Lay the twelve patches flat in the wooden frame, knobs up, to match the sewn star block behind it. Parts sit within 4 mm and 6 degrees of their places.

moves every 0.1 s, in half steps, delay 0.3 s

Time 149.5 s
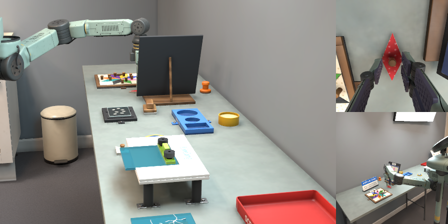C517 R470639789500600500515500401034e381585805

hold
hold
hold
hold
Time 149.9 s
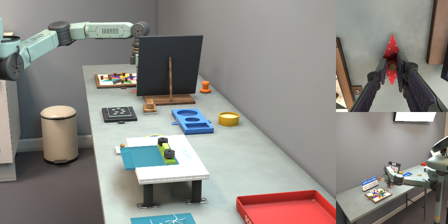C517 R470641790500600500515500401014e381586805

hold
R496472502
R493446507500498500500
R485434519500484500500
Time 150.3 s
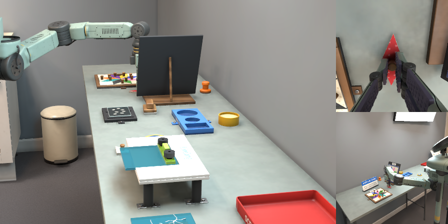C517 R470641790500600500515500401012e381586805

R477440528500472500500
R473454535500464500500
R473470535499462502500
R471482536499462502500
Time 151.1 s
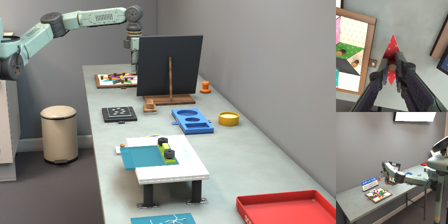C517 R462625799500600499546499411012e373577806

R468500539500464500500
R467502540499462502500
R469506540499462502500
R470510538500462500500
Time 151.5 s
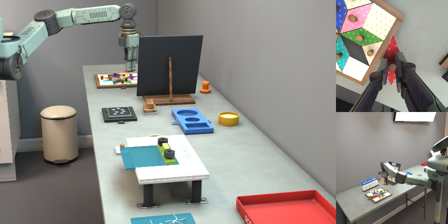C517 R455623807500600500569500428012e365575808

R470512538500462500500
R469516537500462500500
R471524534500464500500
R476534530502466501500
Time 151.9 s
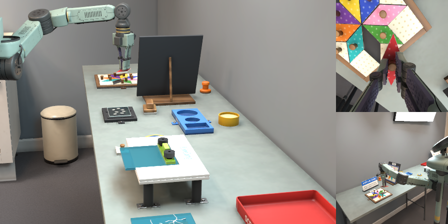C517 R448624815500600500586500450012e359575809

R483538522500474500500
R488536514500484500500
R493532507
R497520501
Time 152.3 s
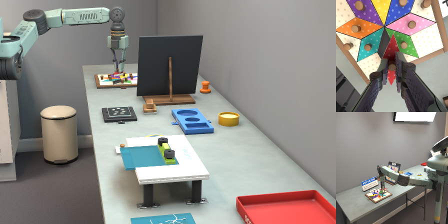C517 R442629822500600500597500475012e353576810

R500506500
hold
hold
R500504500500498500500
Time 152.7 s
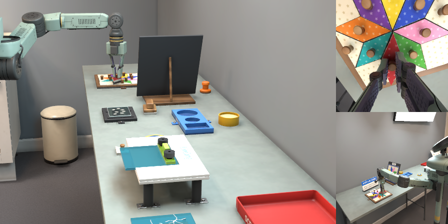C517 R440636824500600500598500482012e351578811

R499510502
R499514502
R499514502
R498512499
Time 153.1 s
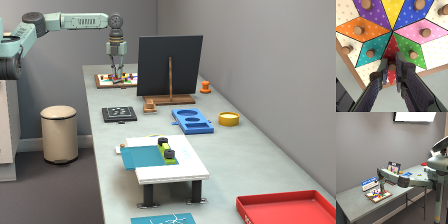C517 R440636824500600500598500482012e351578811

R498510499
R500506500
hold
hold
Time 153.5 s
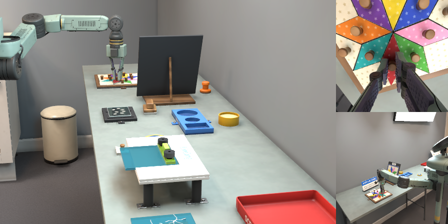C517 R440639825500600500598500483012e351579812

hold
R500500500500500500510
hold
hold
hold
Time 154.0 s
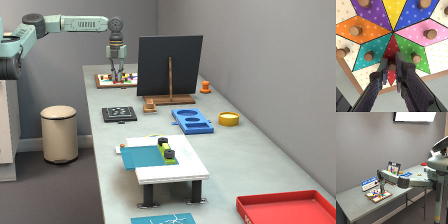C517 R440640825500600500598500483012e351580812

R499484497
R500458493
R502436475
R502426449500504500500
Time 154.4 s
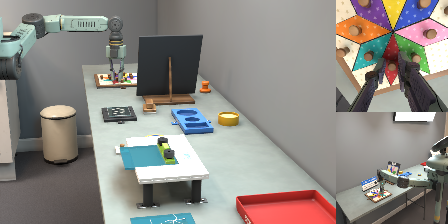C517 R440640825500600500598500483022e351580812

R505438422500506500512
R507464402500506500500e505482492
R507488390500506500500e515512503
R508498388499508502500e521518504
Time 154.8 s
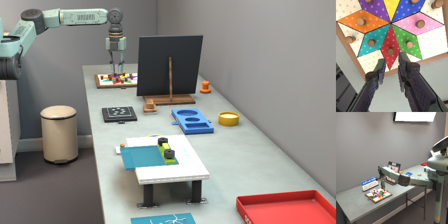C517 R441628819500600500598500482022e351574810

R508500388499508502500
R508500388500506500500
R508500386498506499500
R508500386497506501500e549506491
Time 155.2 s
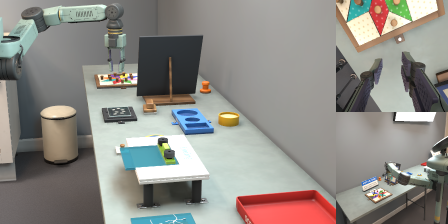C517 R442623796500600501597500477034e353573809

R510500390497506501500e559520493
R511500388497508501500e562510486
R511500388500508500500e561492476
R511500385500506500500
